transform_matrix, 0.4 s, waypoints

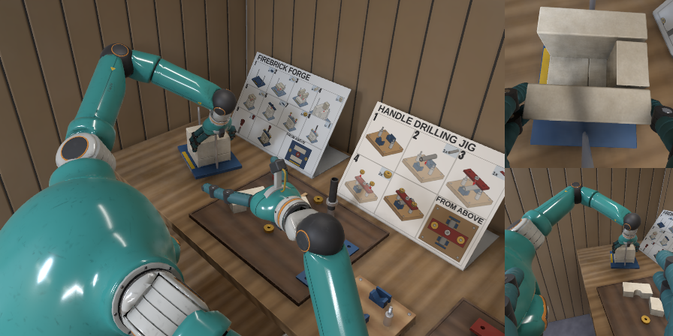R 301 -92 362, 1 99 -14, 100 -2 -1, 126, tips 0 -75 146, 12 74 147, -12 74 147. L 506 450 95, 9 53 -84, 99 -14 2, 108, tips 0 63 146, 12 -62 147, -12 -62 147. Base. Camera -75 -728 895, 43 70 -57, 85 -53 0
right matrix: 0.015 1.000 0.015 0.301 0.143 -0.017 0.990 -0.092 0.990 -0.012 -0.143 0.362; gripper: 0.126; thumb: 0.000 -0.075 0.146; index: 0.012 0.074 0.147; middle: -0.012 0.074 0.147
left matrix: 0.108 0.990 0.089 0.506 0.837 -0.139 0.530 0.450 0.537 0.017 -0.843 0.095; gripper: 0.108; thumb: 0.000 0.063 0.146; index: 0.012 -0.062 0.147; middle: -0.012 -0.062 0.147
base: 0.000 0.000 0.000

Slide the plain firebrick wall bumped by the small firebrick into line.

right matrix: 0.015 1.000 0.014 0.301 0.143 -0.016 0.990 -0.092 0.990 -0.012 -0.143 0.363
left matrix: 0.107 0.990 0.090 0.506 0.837 -0.139 0.530 0.449 0.537 0.018 -0.843 0.095; gripper: 0.116; thumb: 0.000 0.068 0.146; index: 0.012 -0.067 0.147; middle: -0.012 -0.067 0.147
